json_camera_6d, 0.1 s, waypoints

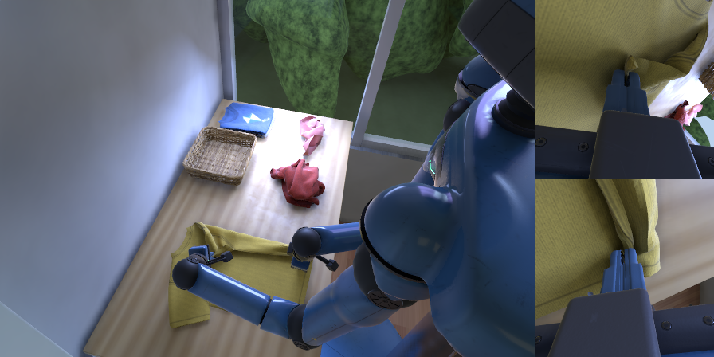R 107 254 1126, 3 40 91, 32 -87 37, 2. L -185 245 1123, 7 3 100, -12 -99 4, 3. Base. Camera 1036, 3 -66 -75
{"right": {"position": [0.107, 0.254, 1.126], "rotation": [-0.948, -0.276, 0.156, 0.316, -0.872, 0.374], "gripper": 0.002}, "left": {"position": [-0.185, 0.245, 1.123], "rotation": [-0.990, 0.123, 0.070, -0.121, -0.992, 0.036], "gripper": 0.003}, "base": [0.000, 0.000, 0.000]}

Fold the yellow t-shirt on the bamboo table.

{"right": {"position": [0.107, 0.254, 1.126], "rotation": [-0.948, -0.276, 0.156, 0.316, -0.873, 0.373], "gripper": 0.002}, "left": {"position": [-0.192, 0.244, 1.120], "rotation": [-0.991, 0.115, 0.068, -0.113, -0.993, 0.041], "gripper": 0.001}, "base": [0.000, 0.000, 0.000]}
